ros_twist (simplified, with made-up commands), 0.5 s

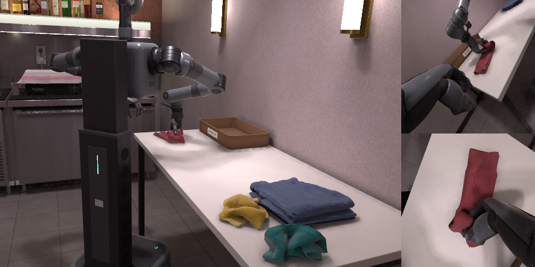R 364 -107 845, -70 -46 -55, 46 30 -84, 6, tips 17 35 123, 24 57 124, 6 59 123, -13 54 121. L 453 229 904, 6 -19 -98, -28 94 -20, 28, tips 17 -25 124, 26 -69 125, 6 -69 124, -15 -69 121. Base. Camera -1388 -1015 1367, 89 38 -25, 40 -91 4

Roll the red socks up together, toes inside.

right_twist: {linear: {x: 0.013, y: 0.010, z: -0.001}, angular: {x: -0.21, y: 0.31, z: 0.13}}
right_gripper: {position: 0.000}
right_thumb: {thumb_x: 0.000, thumb_y: 0.000, thumb_z: 0.000}
right_index: {index_x: 0.000, index_y: 0.000, index_z: 0.000}
right_middle: {middle_x: 0.000, middle_y: 0.000, middle_z: 0.000}
right_ring: {ring_x: 0.000, ring_y: 0.000, ring_z: 0.000}
left_twist: {linear: {x: 0.000, y: 0.000, z: 0.000}, angular: {x: 0.00, y: 0.00, z: 0.00}}
left_gripper: {position: 0.028}
left_thumb: {thumb_x: 0.000, thumb_y: 0.000, thumb_z: 0.000}
left_index: {index_x: 0.000, index_y: 0.000, index_z: 0.000}
left_middle: {middle_x: 0.000, middle_y: 0.000, middle_z: 0.000}
left_ring: {ring_x: 0.000, ring_y: 0.000, ring_z: 0.000}
cmd_vel: {linear: {x: 0.000, y: 0.000}, angular: {z: 0.000}}
